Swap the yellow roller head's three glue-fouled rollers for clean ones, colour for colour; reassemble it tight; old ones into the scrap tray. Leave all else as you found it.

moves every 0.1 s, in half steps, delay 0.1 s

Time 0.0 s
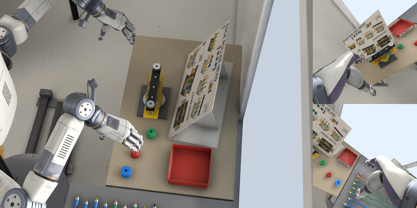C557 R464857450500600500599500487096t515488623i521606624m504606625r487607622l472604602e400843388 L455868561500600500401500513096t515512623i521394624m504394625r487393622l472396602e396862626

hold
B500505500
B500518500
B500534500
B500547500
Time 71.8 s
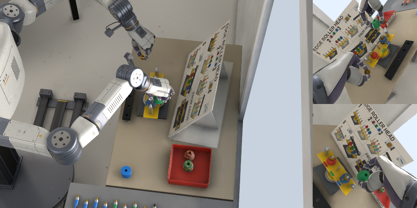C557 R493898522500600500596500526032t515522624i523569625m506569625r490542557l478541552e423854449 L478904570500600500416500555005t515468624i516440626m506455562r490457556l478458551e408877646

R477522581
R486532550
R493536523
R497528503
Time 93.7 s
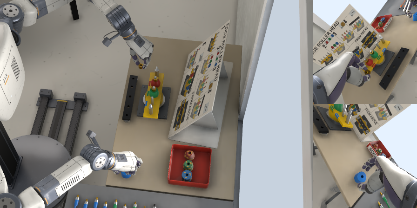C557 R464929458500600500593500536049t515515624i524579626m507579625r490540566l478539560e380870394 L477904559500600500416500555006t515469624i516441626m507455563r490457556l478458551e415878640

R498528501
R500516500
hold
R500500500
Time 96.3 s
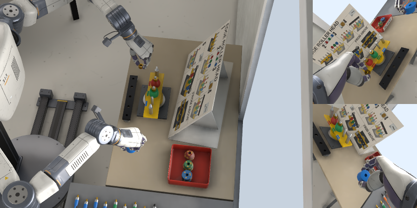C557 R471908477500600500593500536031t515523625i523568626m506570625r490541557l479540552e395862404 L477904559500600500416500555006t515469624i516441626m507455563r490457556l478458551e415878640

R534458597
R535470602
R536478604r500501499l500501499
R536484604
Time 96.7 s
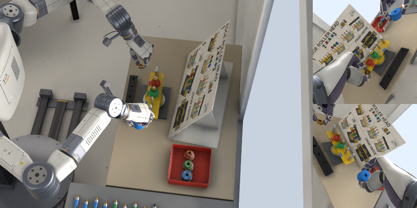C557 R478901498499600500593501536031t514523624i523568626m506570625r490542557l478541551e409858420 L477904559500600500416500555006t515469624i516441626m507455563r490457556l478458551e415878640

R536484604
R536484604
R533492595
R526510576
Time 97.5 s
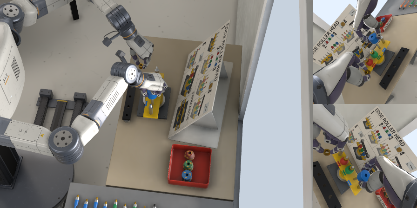C557 R488904525499600500593501536031t514523624i523568626m506570625r490542556l478542551e422858445 L477904559500600500416500555006t515469624i516441626m507455563r490457556l478458551e415878640

hold
hold
hold
hold
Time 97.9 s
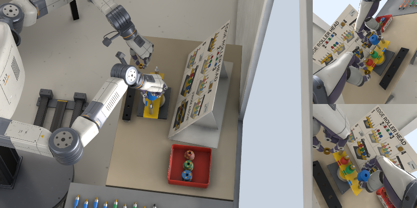C557 R488904525500600500593500536031t514523624i523568626m506570625r490542556l478542551e422859445 L477904559500600500416500555006t515469624i516441626m507455563r490457556l478458551e415878640

R500502500503500503500
R502504501507500506500
R504506499508500509500
R504506499506500508500
R502504501505500506500
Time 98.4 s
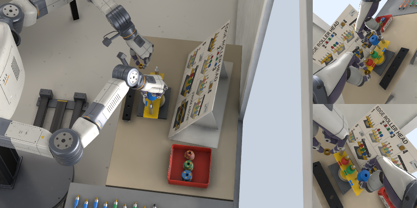C557 R488905525496600504593502536031t514523624i523568626m506570625r490542556l478542551e422860444 L477904559500600500416500555006t515469624i516441626m507455563r490457556l478458551e415878640

hold
hold
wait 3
R500502500
R500504500
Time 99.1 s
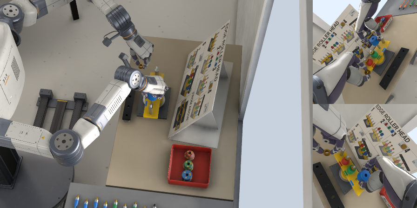C557 R488905525494600506593504536031t514523624i523568626m506570625r490542556l478542551e422861444 L477904559500600500416500555006t515469624i516441626m507455563r490457556l478458551e415878640

R500508500
R500512500
R500512500
R500512500
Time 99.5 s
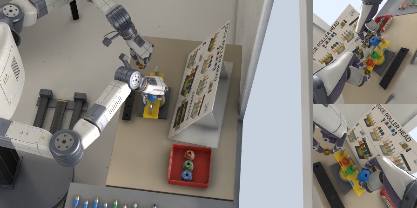C557 R488907525494600506593504536031t514523624i523568626m506570625r490542556l478542551e422862444 L477904559500600500416500555006t515469624i516441626m507455563r490457556l478458551e415878640

R500512500
R501514498
R501512498
R501512498
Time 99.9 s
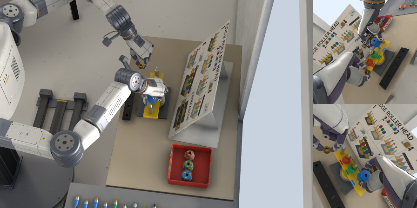C557 R488909525494600506593504536031t514523624i523568626m506570625r490542556l478542551e422863444 L477904559500600500416500555006t515469624i516441626m507455563r490457556l478458551e415878640

R500514500
R500514500
R502512501
R502512499
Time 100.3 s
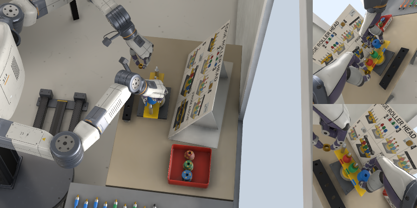C557 R488912525494600506593504536031t514523624i523568626m506570625r490542556l478542551e422864444 L477904559500600500416500555006t515469624i516441626m507455563r490457556l478458551e415878640

R501512498
R501512498i500494498m500496499r500501500
R500514500
R500514500
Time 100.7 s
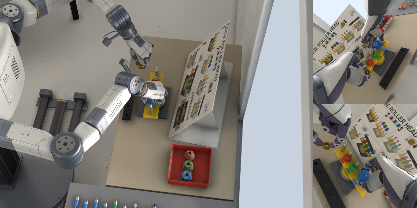C557 R488914525494600506593504536031t514523624i524568625m506570625r490543556l478542551e422866444 L477904559500600500416500555006t515469624i516441626m507455563r490457556l478458551e415878640

R500512500
R502512501
R502512501
R500512500
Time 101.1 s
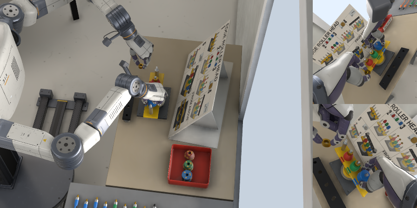C557 R488917525494600506593504536031t514523624i524567625m506570625r490543556l478542551e422867444 L477904559500600500416500555006t515469624i516441626m507455563r490457556l478458551e415878640

R501512498
R501510498
hold
hold
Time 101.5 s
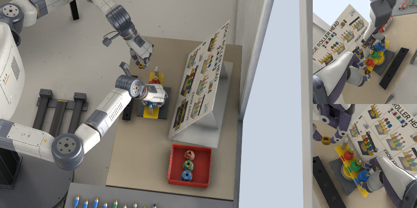C557 R488919525494600506593503536031t514523624i524567625m506570625r490543556l478542551e422868444 L477904559500600500416500555006t515469624i516441626m507455563r490457556l478458551e415878640

Rt500506499i499497500m500498500
Rt501500500i500499500m500499500
R500502500t500498500i500502500m500502500
R500498500t500496500i500504500m500504500
R500486500t500494500i500509500m500507500r500499502l500499501
R500470500r500500504l501497503
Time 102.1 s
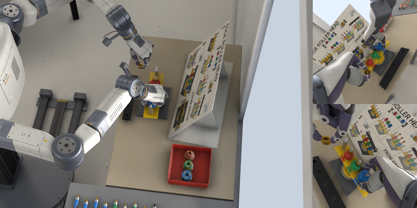C557 R488918525494600506593504536040t514518624i524572625m506574625r490543557l478541551e422867444 L477904559500600500416500555006t515469624i516441626m507455563r490457556l478458551e415878640

R500448500t501498500r500499504l501498505
R497434497i499501500r500497504 L501500498
R486428483499494498500r500498504l500500502 L503498488
R468438466497488497500r500499505l500500502 L508496473
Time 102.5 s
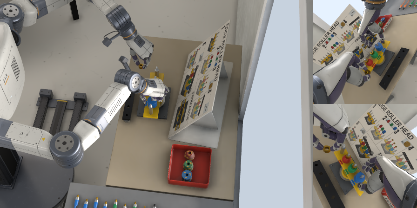C557 R488908525494600506593503537046t515516624i524577625m506577625r490540562l479539556e422863444 L477904559500600500416500555006t515469624i516441626m507455563r490457556l478458551e415878640

R451458440495480494500 L515492454
R435484423495474494500l500500502 L522490438
R434500420495472494500l500500502 L527486420
R440506433497476495500 L530486411
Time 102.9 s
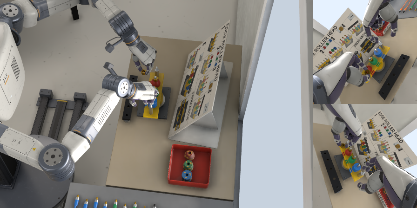C557 R475901510498600501586501552046t515516624i523577625m506577625r490540566l478539558e413859426 L481902546500600500416500555006t515469624i516441626m507455563r490457556l478458551e423878630

R461516455497484497500 L531486407
R481524478498492499500l501500501 L530488411e546486420
R493520494 L523504428
L518522451
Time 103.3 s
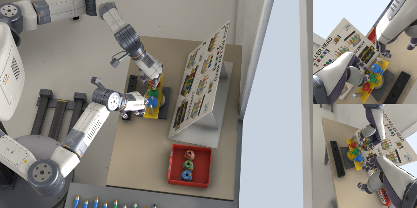C557 R470904504500600500581500558046t515516624i523577625m506577625r490540566l479539559e408861418 L487900529500600500416500555006t515469624i516441626m507455563r490457556l478458551e433876614

L509530476
L502528492
L498518499
hold
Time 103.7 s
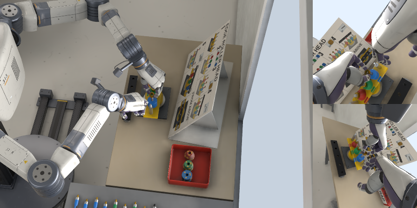C557 R470904504500600500581500558046t515516624i523577625m506577625r490540566l479539560e408861418 L488906525500600500416500555006t515469624i516441626m507455563r490457556l478458551e433878611

hold
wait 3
L502502501
L504504499
L502508499
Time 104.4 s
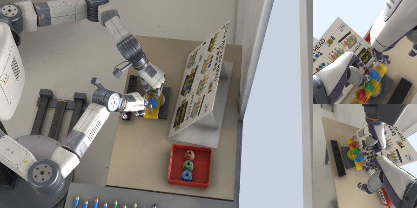C557 R470904504500600500581500558046t515516624i523577625m506577625r490540566l479539560e408861418 L488906525500600500416500555006t515469624i516441626m507455563r490457556l478458551e433879611

L500510500
L500512500
L500512500
L500512500
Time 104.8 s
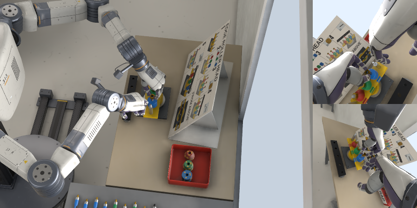C557 R470904504500600500581500558046t515516624i523577625m506577625r490540566l479539560e408861418 L488908525500600500416500555006t515469624i516441626m507455563r490457556l478458551e433880611

L500512500
L500512500
L500512500
L500512500
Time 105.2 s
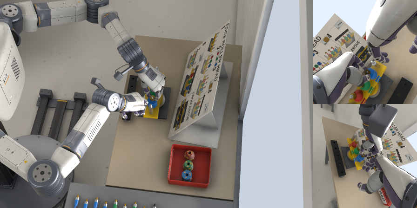C557 R470904504500600500581500558046t515516624i523577625m506577625r490540566l479539560e408861418 L488911525500600500416500555006t515469624i516441625m507455563r490457556l478458551e433881612

L500510500
L500508500
hold
hold
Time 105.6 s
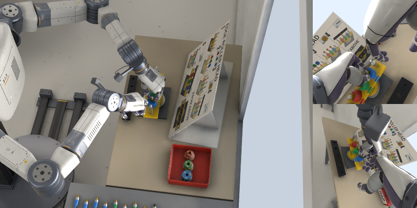C557 R470904504500600500581500558046t515516624i523577625m506577625r490540566l479539560e408861418 L488912525500600500416500555006t515469624i516441625m507455563r490457556l478458551e432882612

L500500500t501493498i501506498
Lt500498500i500502500
L500498500t500501500i500499500
L500496500t500503500i500497500
L500484500t500505500i499495500
R501502502500502500500 L500468500t500508500i499490500m500502503r500501504l500502504
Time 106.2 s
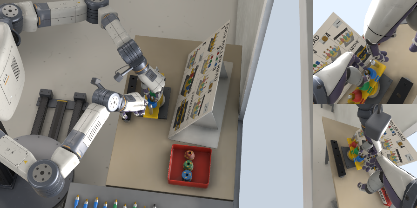C557 R470904504500600500581500558046t515516624i523577625m506577625r490540566l479539560e408861418 L488912525500600500416500555009t515471624i516439626m507455563r490457556l478458551e432882612

R497506516500508500500 L498448508500504500500t500504500i500493500m500501504l500501503
R495512532500518500500 L495438524500508500500t500501500m500501508r500502507l501502505
R494520550500528500500 L490456557500520500500r500500504l501500503
R493524560500536500500 L485480589500530500500m499500506r500500503l500500503e463490579
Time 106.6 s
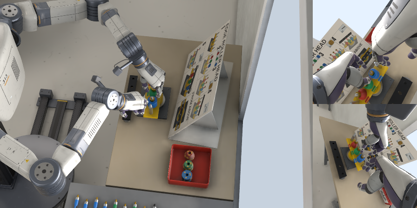C557 R470905507500600500585500553046t515516624i523577625m506577625r490540566l479539560e410862421 L488903527500600500418500557018t515476624i515431626m507457568r490459560l478460555e433878613

R491526568500540500500 L480502611500538500500m499500502r500500502l500500502
R490526570498540499500 L477508614500540500500m500500502r500500502
R491526568498540499500 L476514612499540502500r500500502l501500501
R491526566500540500500 L479512608499538502500l501500501
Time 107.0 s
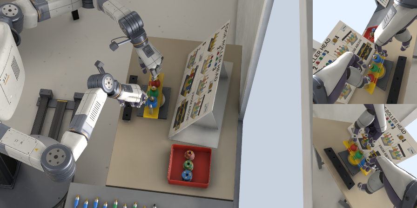C557 R468911522500600500597500526046t515516624i523577625m506577625r490540566l479539560e419862438 L483902550501600500437500577017t515476624i516430626m506457573r490459564l478460558e421878634

R492526564500542500500 L481512601500536500500r500501501
R491528566500540500500 L483510589500532500500l500501501
R491538560500536500500 L487508567500524500500
R494546548500528500500 L493506546500516500500
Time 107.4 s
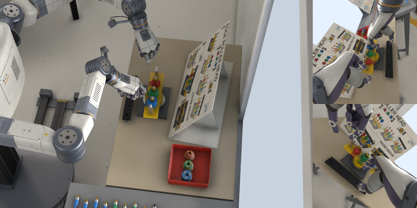C557 R466917535500600500600500497046t515516624i523577625m506577625r490540566l479539560e424865456 L480904569501600500457501590017t515476624i516430626m507457574r490460566l479461559e411879643

R497546526500516500500 L496504522501510502500
R500538506
R501524498
hold
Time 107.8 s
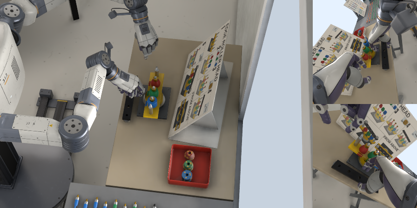C557 R466925540499600500599501487046t515516624i523577625m506577625r490540566l479539560e425869461 L479904574500600500462500593017t515476624i516430626m507457574r490460566l478461559e410879644

hold
hold
R496512499
R495526496500498500500
